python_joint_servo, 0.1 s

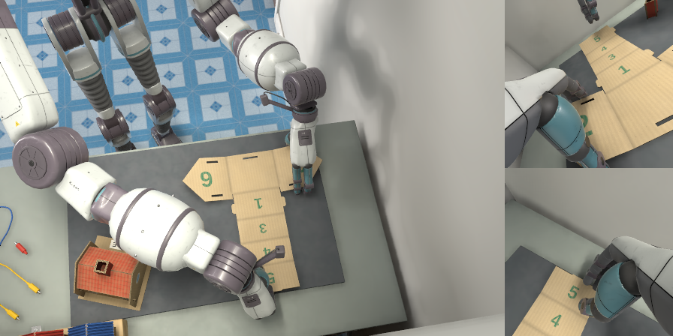R joints 70 9 -53 49 48 -77 54, 868 13 947, -33 35 -88, 87 -25 -43, 26, tips 21 35 153, 30 81 155, 6 81 154. L joints 18 12 5 105 28 -81 -21, 641 270 879, 3 -1 -100, -92 38 -3, 119, tips 21 14 152, 30 -131 153, 6 -130 154. Torso joints 568. Base. Camera 979 -133 2147, -29 22 -93, 53 85 3
right.servo_j([1.216, 0.148, -0.929, 0.858, 0.838, -1.344, 0.936])
right.gripper.move(0.026)
right.move_thumb(0.021, 0.035, 0.153)
right.move_index(0.030, 0.081, 0.155)
right.move_middle(0.006, 0.081, 0.154)
left.servo_j([0.311, 0.218, 0.086, 1.838, 0.483, -1.417, -0.373])
left.gripper.move(0.119)
left.move_thumb(0.021, 0.014, 0.152)
left.move_index(0.030, -0.131, 0.153)
left.move_middle(0.006, -0.130, 0.154)
torso.move(0.568)
base.move(0.000, 0.000, 0.000)

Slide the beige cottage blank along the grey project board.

right.servo_j([1.216, 0.148, -0.929, 0.856, 0.837, -1.343, 0.936])
right.move_index(0.030, 0.082, 0.155)
right.move_middle(0.006, 0.082, 0.155)
left.servo_j([0.248, 0.240, 0.068, 1.919, 0.445, -1.404, -0.264])
left.gripper.move(0.109)
left.move_thumb(0.021, 0.003, 0.155)
left.move_index(0.030, -0.121, 0.156)
left.move_middle(0.006, -0.125, 0.155)
